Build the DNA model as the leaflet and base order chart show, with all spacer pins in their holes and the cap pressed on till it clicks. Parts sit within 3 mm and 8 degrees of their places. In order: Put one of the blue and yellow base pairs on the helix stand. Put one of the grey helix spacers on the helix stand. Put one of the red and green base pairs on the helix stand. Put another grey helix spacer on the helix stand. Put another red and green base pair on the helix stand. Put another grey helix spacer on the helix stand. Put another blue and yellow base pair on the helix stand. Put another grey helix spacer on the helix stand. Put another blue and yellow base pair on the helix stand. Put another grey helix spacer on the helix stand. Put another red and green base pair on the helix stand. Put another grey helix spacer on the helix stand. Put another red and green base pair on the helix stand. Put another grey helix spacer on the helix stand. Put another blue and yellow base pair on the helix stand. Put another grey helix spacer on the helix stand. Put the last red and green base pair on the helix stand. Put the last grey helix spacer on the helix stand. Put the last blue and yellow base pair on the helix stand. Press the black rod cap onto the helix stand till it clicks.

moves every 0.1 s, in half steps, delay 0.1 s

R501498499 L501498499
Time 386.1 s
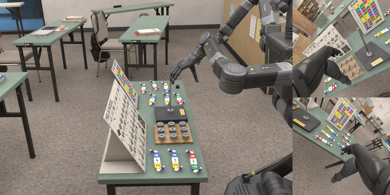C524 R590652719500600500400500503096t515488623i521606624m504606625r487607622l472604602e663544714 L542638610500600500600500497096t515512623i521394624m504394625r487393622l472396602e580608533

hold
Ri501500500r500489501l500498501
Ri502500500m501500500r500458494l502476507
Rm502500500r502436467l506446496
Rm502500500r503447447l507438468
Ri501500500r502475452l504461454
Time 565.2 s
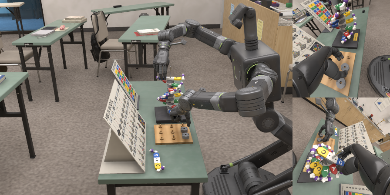C524 R519645643500600497470497405021t514529624i524564625m507565626r490543556l478542551e565601734 L540687591524595519561500421044t515483624i524424625m507424625r490459566l478461559e589619504

Rt500499500i500501500m500501500 L503524500
Rt500499500 L503528500
Rt500499500i500502500m500502500 L501526501
R501494501t500498500i500502500m500502500 L501520501t500497500i500502500m500503500
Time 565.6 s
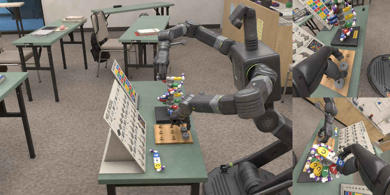C524 R518645643500600497470498405025t514527625i524566625m507566626r490543556l478542551e565601734 L540692591525595519561500421044t515483624i524424625m507424625r490459566l478461559e588621504

R504474501503500500500t500495500i500506500m500507500r500499501l500499501 L501514501t500495500i500504500m500505500
R504450501504500499500t500493500i500507500r500499502 L501508501m500505500
R497440508t500495500i500505500m500505499r500498506l500499504 Lt500495500i500504500m500505500
R487444521r500499504l501499504 Lt500496500i500504500m500505500
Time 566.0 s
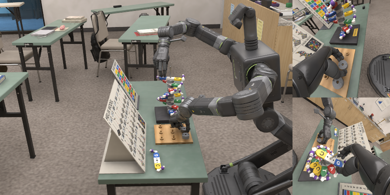C524 R518637644501600499470500404037t514521625i524573625m507573626r490541558l478541552e565598733 L540695591525595519561500421035t515478624i524428625m507429625r490459566l478461559e587622505

R469464548r500499503l501499506e507496507 Lt500496500i500504500m500505500
R454484570t501500500m499500500r500498503e508508517 Lt500501500i500504501m500501500
R453504580r500498503l500499504e506518520 Li500504501
R458516575500502500500r500499503l500500502 Li499505500
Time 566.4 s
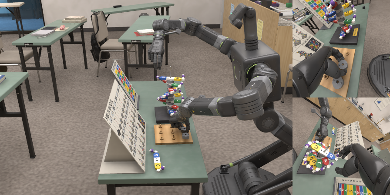C524 R510633656501600499470499404038t515520624i524573625m506574625r490539563l479539558e567599736 L540695591524595519561500421032t515478625i524432626m507431626r490459566l478461559e587622505

R473518555501512501500 Li499507500
R483512537501522501500r500501501 L503494500t501493499i499504499m500503499
R486516537501526501500r500501501l501500501 L503476500t502484497i499506498m499507498r500500498l501500498
R480526551500526500500r500501501 L501452501t502477494i499510496m499510496r500500497
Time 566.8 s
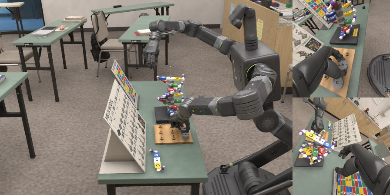C524 R505637666500600500459500409038t515520624i524573625m506573625r490540565l478539559e569602740 L540693591525595518561500421029t514477624i524434626m507432625r490459565l478461559e588622505

R470538572500530500500r500501501 L500424511t502478494i499512496m499510496l501500497
R461548589500532500500e522520531 L497404523t502481495m500509497r500500497e499464504
R458552594500534500500r500500501e522522528 L491400537500502500500t502485496i498510497m500507498r500500497l501500498e483454517
R457552596501534501500e518524527 L487402549500504500500l500500498
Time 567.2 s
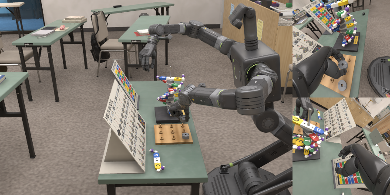C524 R497647683501600499439500421038t515520624i524573625m506573625r490540566l479539560e574606747 L539676595524595518561500421027t514476624i525434626m506434625r490460562l479461556e588615505

R457550593501534501500e515522521 L487406555501506499500r500500497l500500498
R457550593501534501500e510520516 L487408555m500506498l500500498
R457550593501534501500e510518513 L485406554500504500500
R460550593501534501500 L487406552500504500500i499509498r500499498l500499498
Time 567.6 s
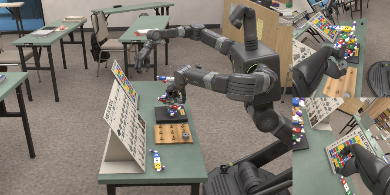C524 R489657700500600500423500436038t515520624i524573625m506573625r490540566l479539560e576610750 L536659605525595518559500419027t514476624i524434625m506434625r490460559l479460554e582608511

R458550594500534503500 L487404555
R457552593501534501500 L488406554500504500500
R457550593501532501500 L487406552r500499498l500499499e471452551
R458548589501532501500 L485408554501504501500e474452554
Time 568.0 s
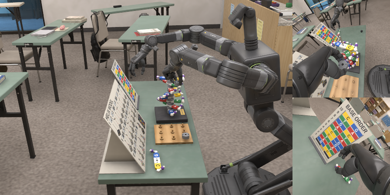C524 R478669723500600500409500459038t515520624i524573625m506573625r490540566l479539560e576616751 L533637617526595517556499417027t514476624i524434626m506434625r490459557l478459552e574596522

R461546586501532501500 L485408556501504501500e474454559
R464542578501530501500 L487414558500504500500r499498499l500499499e474458562
R474528556501528501500 L485432565e471464568
R484516532501526501500 L484456569e468476568
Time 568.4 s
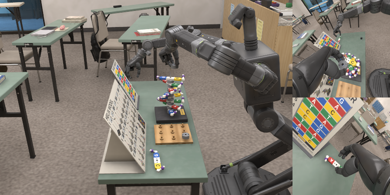C524 R471678739500600500402500480038t515520624i524573625m506573625r490540566l479539560e572620748 L529620631526595516554500416027t514476624i524434626m506434625r490457556l478458551e569587535

R489514523501524501500 L484488561t502484496i498510497e473486558
R486514528501520501500 L488508545503500500500t502485497
R483530539 L493522524t502484496
R478540544500504500500 L499524507
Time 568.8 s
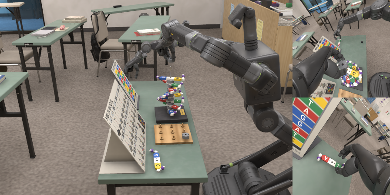C524 R468682745500600500400500493038t515520624i524573625m506573625r490540566l479539560e570621747 L527620641526595516554500416027t514476624i524434626m506434625r490457556l478458551e565585544

R484542535 L501516499
R493530518 L503506497
R500514506
hold
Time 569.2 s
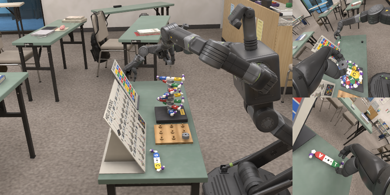C524 R465690751500600500400500494038t515520625i524573625m506573625r490540566l479539560e565629742 L526623641526595517554500416027t514476624i524434626m506434625r490457556l478458551e564586544

hold
hold
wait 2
R503496497
R503494494 L503498494
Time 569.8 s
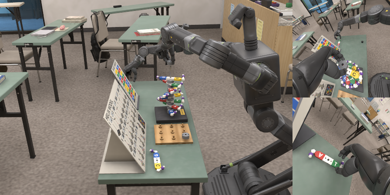C524 R465691751500600500400500494038t515520625i524573625m506573625r490540566l479539560e565629742 L526623641526595517554500416027t514476624i524434626m506434625r490457556l478458551e564586544

hold
hold
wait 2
L501500499499496501500
L501502499499490501500
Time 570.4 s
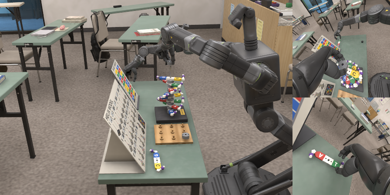C524 R465690751500600500400500494038t515520624i524573625m506573625r490540566l479539560e565629742 L526623641526595517554500416027t514476624i524434626m506434625r490457556l478458551e564587543

L503504500
L501506499
L501508499
L501510499
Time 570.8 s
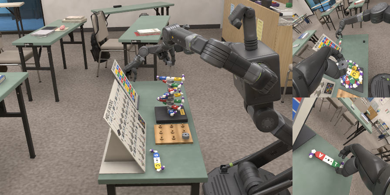C524 R465690751500600500400500494038t515520625i524573625m506573625r490540566l479539560e565629742 L526624641525595517557500418027t514476624i524434626m506434625r490457556l478458551e564586543

L503508497
L503508497
R503496497 L503508497
L503508497
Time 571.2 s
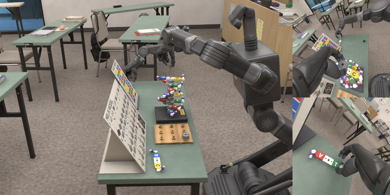C524 R465690751500600500400500494038t515520624i524573625m506573625r490540566l479539560e565629742 L526627641525595517557500418027t514476624i524434626m506434625r490457556l478458551e564587543

hold
hold
L501498499
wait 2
L503512497e500500500
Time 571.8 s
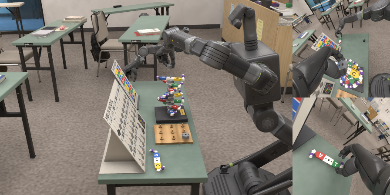C524 R465690751500600500400500494038t515520625i524573625m506573625r490540566l479539560e565629742 L526628641525595517557500418027t514476624i524434626m506434625r490457556l478458551e564587543

L503526497
L503540497
L503548497
L501544499
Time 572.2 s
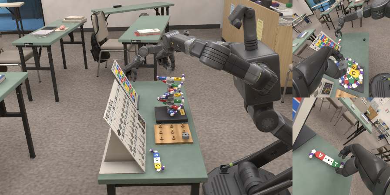C524 R465690751500600500400500494038t515520624i524573625m506573625r490540566l479539560e565629742 L526634641525595517557500418027t514476624i524434626m506434625r490457556l478458551e563589542

L501530499
L503518497
L503512497
L503508497
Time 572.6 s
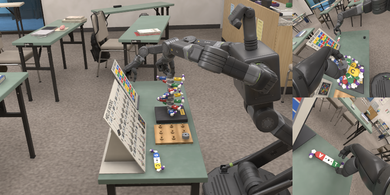C524 R465690751500600500400500494038t515520624i524573625m506573625r490540566l479539560e565629742 L526641641525595517557500418027t514476624i524434626m506434625r490457556l478458551e562591541

L501506499e501496501
Le501494504
hold
hold
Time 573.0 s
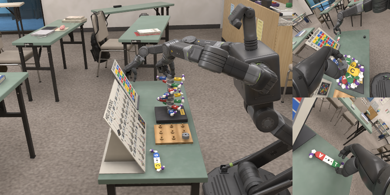C524 R465690751500600500400500494038t515520624i524573625m506573625r490540566l479539560e565629742 L526642641525595517557500418027t514476624i524434626m506434625r490457556l478458551e562591542

hold
R503506497 Lt501492499i499505499m500503499
R504516499 Lt500501500i500501500m500501500
R501526499e493512487 Li500499500m500499500
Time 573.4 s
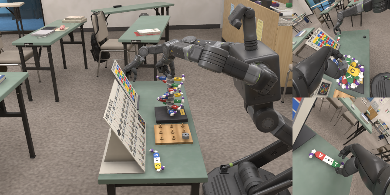C524 R465691751500600500400500494038t515520625i524573625m506573625r490540566l479539560e565630742 L526642641525595517557500418028t514476624i524434626m506434625r490457556l478458551e562591542

R501530499 Lt500501500i500498500m500498500
R503528497 L503500497t500501500i500497500m500497500
R504524499t500503500i500497500m500497500 L501496496t500502500i500497500m500497500
R501516499t500505500i500495500m500495500 L492480489t500506500i500491500m500491501r500502504l501502503
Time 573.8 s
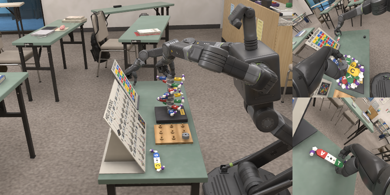C524 R465698751500600500400500494038t515520625i524573625m506573625r490540566l479539560e564633740 L526642641525595517557500418032t514479624i524431626m506432625r490457556l478458551e562591542

R503510497t500505500 L479462479t501505500l500501503
R503502497t500505500i500495500m500495500 L479456462t501502500i500495499m500494500r500502507l501502506
Rt500505500i500495500m500495500 L489462446r500500504l500501503
R503500497t500505500i500495500m500495500 L503480424r500500504
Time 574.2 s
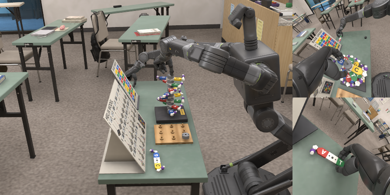C524 R465700751500600500400500494027t515525625i524567625m506567625r490540566l479539560e564634740 L522635635525595517557500418045t515483624i524424625m506423625r490459561l478460555e564592538

Rt500505500i500495500m500495500 L518502407l500500502e540516432
Rt500503499i499499500m500499500 L526534404500508500500r500500502
Rt501511497i499496499m500497498r500500499l500500498 L530556411500516500500r500500502
Rt502518494i498493497m500493496r500500497 L529572418499520499500l501500502
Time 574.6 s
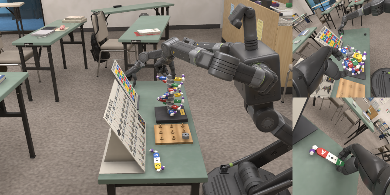C524 R465700751500600500400500494023t515526625i524565626m506565626r490540566l479539560e564634740 L526638617525595517555500416044t515482624i524424625m506423625r490459564l478460558e572599523

R501496499t503523493i499490497m500490496l500500497 L529576424499518499500r500501501
R501474499r500500497 L529578427500518500500r500501501e534548455
R504446496i499489497r500500497l501500497 L530578425500518500500l500501501
R510424485r500500497 L530576425500518500500
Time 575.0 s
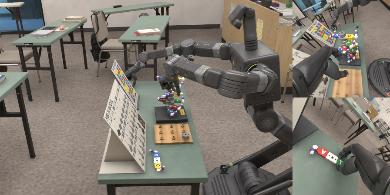C524 R465697751500600500400500494021t515529624i524565625m506565625r490540563l479539557e564631741 L531655601527595513543500410044t515482624i524424625m506423625r490460566l479460559e579610512

R517422475500498500500r500500497l501501498 L530578425499518499500
R516442473500492500500t502521493m499490496r500500497l500500498 L530580425499522499500
R513468476500484500500 L527578428500524500500
R511480475499478499500r500501497l500500498 L522574439500518500500e521530485
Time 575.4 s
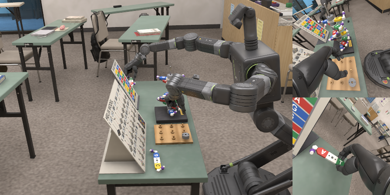C524 R468684747500600501401500490021t515529624i524564625m506565625r490540559l479540554e569625746 L538672585530595509529500404044t515482624i524424625m506423625r490460566l478461560e586620506

R516476468499476499500e508488506 L517566455e520520489
R526464452499470501500e515480513 L513550470e513514490
R534452435499464501500r499501499l500501499 L510534485
R539448428499462499500 L504518496
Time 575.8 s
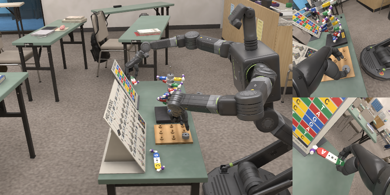C524 R471679738500600500405500470021t515529624i524564625m506564625r490541557l479540552e572621748 L540685576530595507524500403044t515482624i524424625m506423625r490460566l478461560e590624504

R537448427499462499500 L501506499
R536448425499462499500r500502499l500501499
R537448424499460499500e501480499
R539446425499460499500
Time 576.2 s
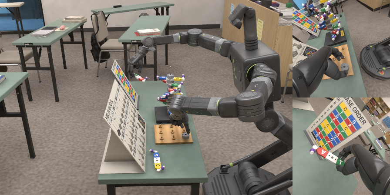C524 R479669723500600500416500445021t515529624i524564625m506564625r490542556l478541551e574617750 L541687576530595507524500403044t515482624i524424625m506423625r490460566l478461560e590624504

R539446425499460499500
R537448424499462499500
R536448425499462499500
R537446427499462499500e485478482
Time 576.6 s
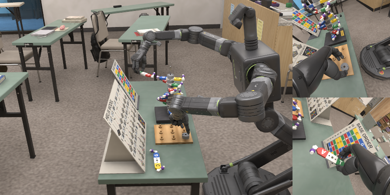C524 R485659709500600500433500426021t515529624i524564625m506564625r490543556l478542551e574615749 L541686576530595507524500403044t515482624i524424625m506423625r490460566l478461560e590624504

R539446425499460499500e485476479
R539448425499460499500
R537448424499460499500
R536448425499462499500
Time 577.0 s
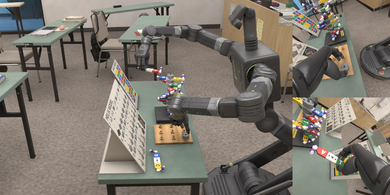C524 R494647691501600499460500409021t515529624i524564625m506564625r490543556l478542551e570610744 L541686576530595507524500403044t515482624i524424625m506423625r490460566l478461560e590624504

R537446427499462499500
R537446427499462499500e473476459
R537448427500462497500e473472453
R539448425501460499500e471472447
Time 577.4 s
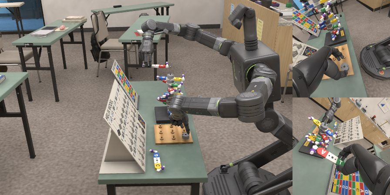C524 R501636675502600499487500401021t515529624i524564625m506564625r490543556l478542551e564605736 L541686576530595507524500403044t515482624i524424625m506423625r490460566l478461560e590624504

R537450427500462500500e471480447
R536450431499464499500e474480445
R532454438499466499500e476476442
R524466456499468499500
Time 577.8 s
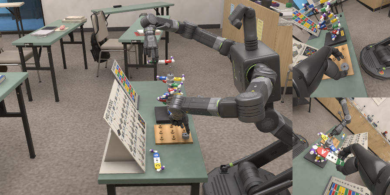C524 R508626660503600500514500401021t515529624i524564625m506564625r490543556l478542551e559600725 L541686576530595507524500403044t515482624i524424625m506423625r490460566l478461560e590624504

R516480473500472500500
R513484479500478500500
R517482472500484500500
R529478449
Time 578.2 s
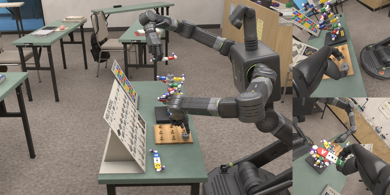C524 R511622654503600501531500405021t515529624i524564625m506564625r490543556l478542551e557599719 L541687576530595507524500403044t515482624i524424625m506423625r490460566l478461560e590624504

R537476430
R536490431e495488472
R527508448e496494482
R516520473499500499500e497502494
